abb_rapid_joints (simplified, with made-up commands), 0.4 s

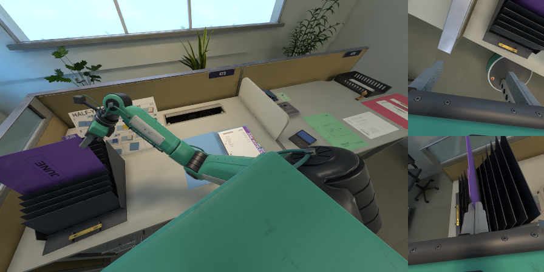R joints 42 -10 -25 86 -125 88 -25, 620 160 309, 4 83 -56, 95 -20 -22, 0. L joints -12 109 19 101 110 -92 17, 481 538 433, 0 0 -100, 0 -100 0, 110. Torso joints 683. Base. Head -34 50. Camera 119 -40 720, 53 -36 -77, -56 -83 0
T_ROB_R: MoveAbsJ [42.5,-9.6,-24.9,86.3,-125.1,87.8,-24.5], v10, fine, tool0;
T_ROB_R: g_MoveTo 0.0;
T_ROB_L: MoveAbsJ [-12.1,109.5,18.7,101.4,109.8,-91.7,17.0], v10, fine, tool0;
T_ROB_L: g_MoveTo 110.0;
Set_torso [683.3];
Set_base [0.0,0.0,0.0];
Set_head [-34.0,50.0];

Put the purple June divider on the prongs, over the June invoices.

T_ROB_R: MoveAbsJ [52.2,-10.1,-23.3,83.5,-121.7,91.3,-19.5], v300, fine, tool0;
T_ROB_L: MoveAbsJ [-12.0,109.4,18.7,101.4,109.7,-91.8,17.0], v10, fine, tool0;
Set_base [0.0,-0.1,0.0];
